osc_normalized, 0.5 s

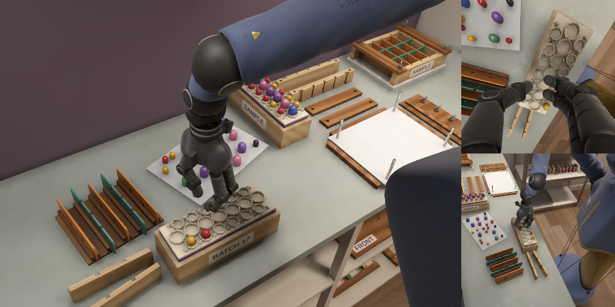R 582 146 154, -1 0 -100, -74 -68 0, 18, tips 0 -21 177, 15 20 178, -15 20 178. Camera -24 235 866, 70 -16 -69, -18 -98 4

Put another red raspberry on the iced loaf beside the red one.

[0.665, -0.039, -0.210, 0.000, -0.001, -0.553, 0.76, 0.000, 0.000, 0.000, 0.000, 0.000, 0.000, 0.000, 0.000, 0.000]
